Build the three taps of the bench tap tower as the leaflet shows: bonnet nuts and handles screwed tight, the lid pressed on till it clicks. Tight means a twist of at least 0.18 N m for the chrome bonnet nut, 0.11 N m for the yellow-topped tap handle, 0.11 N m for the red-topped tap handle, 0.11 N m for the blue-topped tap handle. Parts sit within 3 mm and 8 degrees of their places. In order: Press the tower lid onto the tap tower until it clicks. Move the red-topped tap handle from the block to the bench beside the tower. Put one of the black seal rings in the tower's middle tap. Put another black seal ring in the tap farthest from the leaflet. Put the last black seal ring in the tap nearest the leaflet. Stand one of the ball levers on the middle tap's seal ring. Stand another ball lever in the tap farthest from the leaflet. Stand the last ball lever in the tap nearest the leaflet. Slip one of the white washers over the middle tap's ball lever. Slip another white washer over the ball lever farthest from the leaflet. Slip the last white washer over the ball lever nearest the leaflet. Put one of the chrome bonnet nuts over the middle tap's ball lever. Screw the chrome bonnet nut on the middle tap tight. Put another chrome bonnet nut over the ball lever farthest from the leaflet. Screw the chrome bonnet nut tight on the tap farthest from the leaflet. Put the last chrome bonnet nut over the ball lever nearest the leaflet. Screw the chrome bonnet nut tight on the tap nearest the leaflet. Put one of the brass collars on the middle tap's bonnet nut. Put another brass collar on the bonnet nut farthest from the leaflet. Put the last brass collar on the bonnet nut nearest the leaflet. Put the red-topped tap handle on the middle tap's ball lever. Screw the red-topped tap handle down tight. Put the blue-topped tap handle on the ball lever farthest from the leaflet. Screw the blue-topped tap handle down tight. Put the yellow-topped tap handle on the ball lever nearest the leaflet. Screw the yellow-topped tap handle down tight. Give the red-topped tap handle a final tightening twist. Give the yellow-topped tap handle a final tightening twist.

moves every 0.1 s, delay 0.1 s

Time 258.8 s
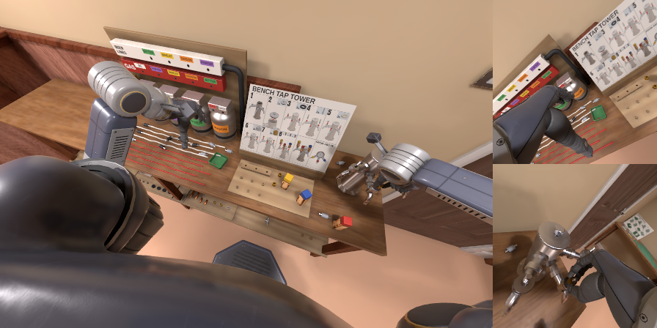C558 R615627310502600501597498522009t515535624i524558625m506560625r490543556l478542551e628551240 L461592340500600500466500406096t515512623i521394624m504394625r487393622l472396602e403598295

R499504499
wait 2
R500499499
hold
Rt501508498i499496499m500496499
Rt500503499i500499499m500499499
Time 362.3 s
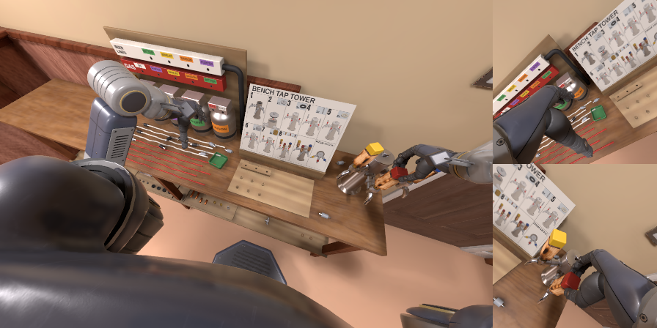C558 R616604310500600500522500598026t517525624i524566626m507565625r491540559l479539553e626567208 L461592340500600500466500406096t515512623i521394624m504394625r487393622l472396602e403598295

hold
hold
R498500498t500535487r500501499l500501499
hold
hold
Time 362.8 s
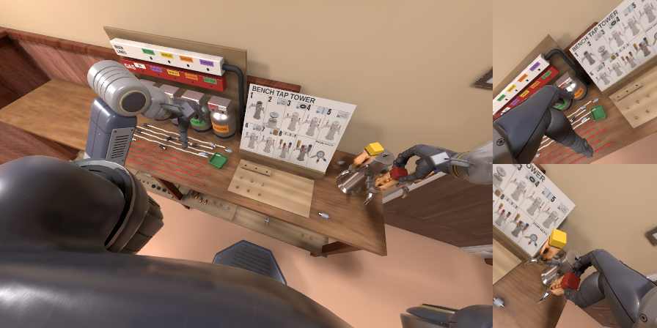C558 R616604309500600500522500598026t517525624i524566626m507565625r490541557l478541551e626567208 L461592340500600500466500406096t515512623i521394624m504394625r487393622l472396602e403598295

Rr500501499l500501499
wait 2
R499499499t499518495i499489497m499492497
R499498499t501500500i500499500m500499500l500499500
Rt500499500i500502500m500501500
R499497499t500498500i500503500m500503500
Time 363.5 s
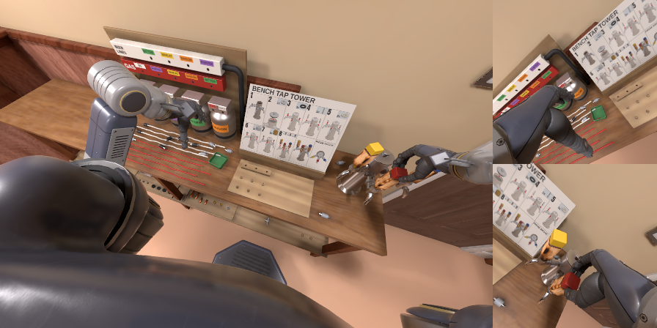C558 R616604309500600500522500598028t518523625i524567626m507566625r490542556l478541551e626567208 L461592340500600500466500406096t515512623i521394624m504394625r487393622l472396602e403598295

Rt499498500i500503500m500504500
Rt499494499i500507499m500508500r500499502l501500501
Rt498492499i500511499m500510500r500499504l501499505
Rt498494500i500508499
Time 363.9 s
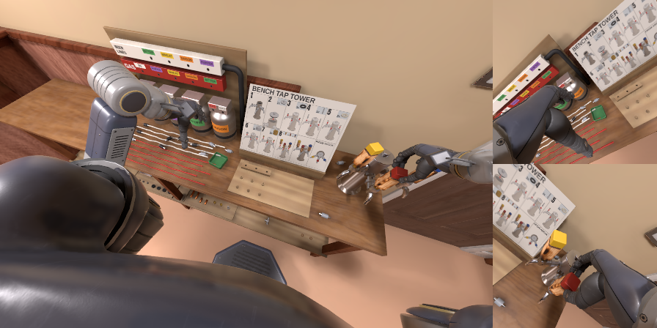C558 R616603309500600500521500598039t517518624i524573626m507572625r490542557l478541551e626567208 L461592340500600500466500406096t515512623i521394624m504394625r487393622l472396602e403598295

Rt499498500i500503500r500499506l500499503
Rl500499504
Rr500499505l500499504
Rr500500502
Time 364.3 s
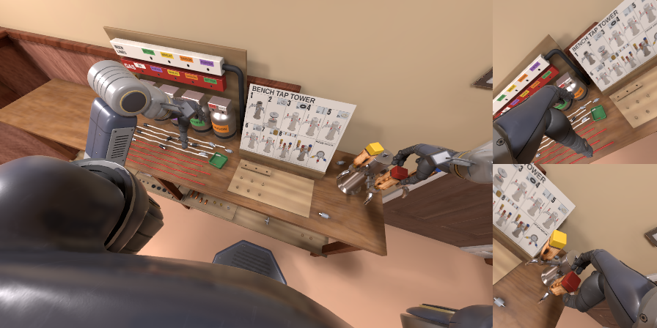C558 R616603309500600500521500598049t516515624i524579625m507578625r490540564l478539557e626567208 L461592340500600500466500406096t515512623i521394624m504394625r487393622l472396602e403598295

Rt499505500i500495500m499495500r500500502
R499501499l501500501
Ri500495500m500495500
R499501499t500504500i500495500m500495500
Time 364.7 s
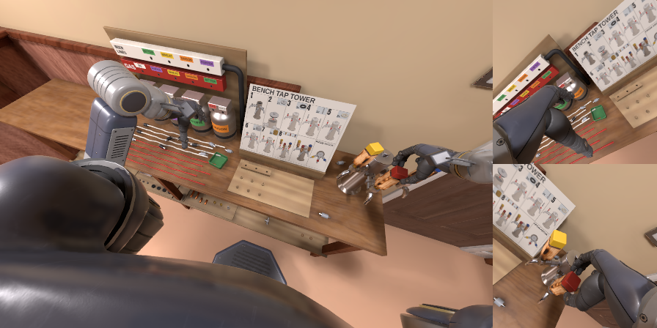C558 R616604309500600500521500598040t515519624i524575625m506574625r490540566l479539559e626567208 L461592340500600500466500406096t515512623i521394624m504394625r487393622l472396602e403598295

Ri500495500m500496500
Rt500503500i500495500m500495500
Rt500503500i500497500m500495500
Rt500499500i499500500
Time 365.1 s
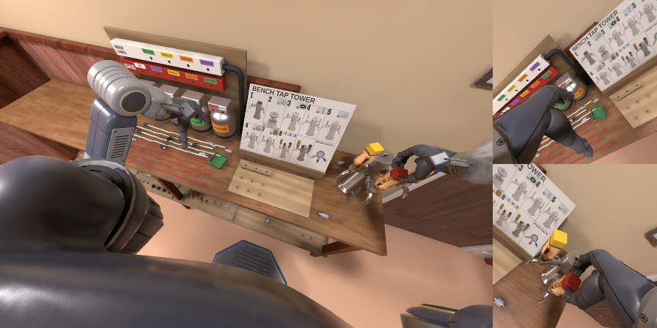C558 R616604309500600500522500598033t515521624i524570626m506568625r490540566l479539560e626567208 L461592340500600500466500406096t515512623i521394624m504394625r487393622l472396602e403598295

Rm500495500
Rm500495500
R500500499500499500500t501507499i500496499m500498499
R500500499500496500500t502521495i500489497m500494496r500500497l500500498
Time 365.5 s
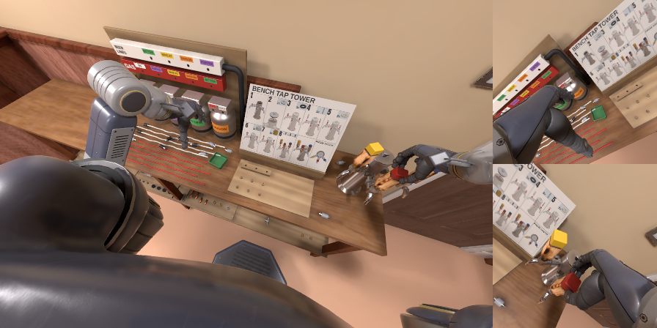C558 R616604309500600500521500598032t515520624i523570626m506564626r490540566l479539560e626567208 L461592340500600500466500406096t515512623i521394624m504394625r487393622l472396602e403598295

R499500498500494500500t503533490i499484496m499488494
R500499499500494500500t503534488i498483495m499485493r500500497l501500497
R500499499501495500500i498482494m499484493r500500497l501501497
Rt502533488i498481494r500500497
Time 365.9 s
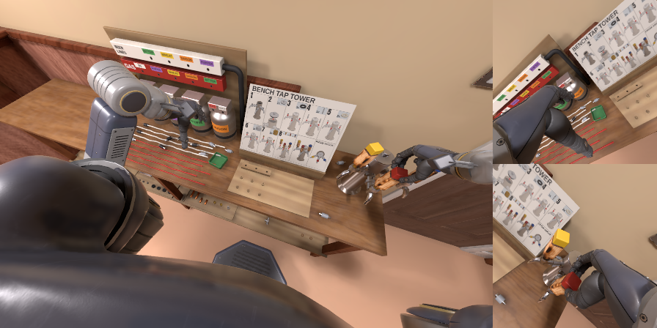C558 R616604309500600500513500599027t516524624i523569625m506564624r490540563l479539557e626568207 L461592340500600500466500406096t515512623i521394624m504394625r487393622l472396602e403598295

Rr500500497l500500498
Rr500500497l500500498
hold
Rt501526492i498485496m500488496r500501497l500501498
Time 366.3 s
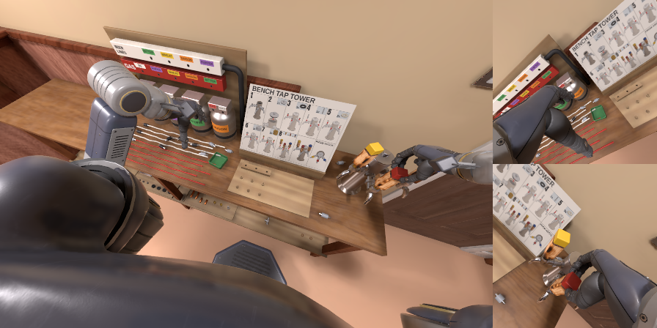C558 R616604309500600501512499599027t515524624i524568625m506564624r491540559l479540554e626568207 L461592340500600500466500406096t515512623i521394624m504394625r487393622l472396602e403598295

R499499499500500500500t501519495i498489497m500491497l500501498
Rt500514497i499491498m500493498
Rt500511497i499493498m500494498r499501499l500501499
Rt499509498i500494499m500496499l500501499
